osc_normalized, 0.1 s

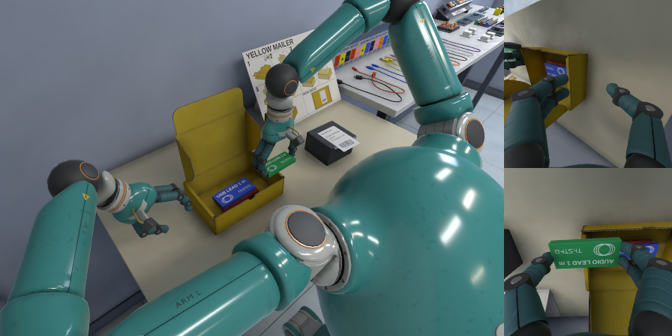R 366 35 920, 1 -2 -100, -4 100 -2, 94, tips 0 -59 145, 12 52 146, -12 52 147. L 363 338 917, 1 -57 -82, -2 82 -57, 55, tips 0 36 146, 12 -36 147, -12 -36 147. Base. Camera -66 436 1444, 59 -43 -68, -59 -81 0

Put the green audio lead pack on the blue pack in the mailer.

[0.010, 0.145, -0.002, 0.000, 0.000, 0.000, -0.26, 0.000, 0.000, 0.000, 0.000, 0.000, 0.000, 0.000, 0.000, 0.000, 0.000, 0.000, 0.000, 0.000, 0.000, 0.000, 0.13, 0.000, 0.000, 0.000, 0.000, 0.000, 0.000, 0.000, 0.000, 0.000, 0.000, 0.000, 0.000]
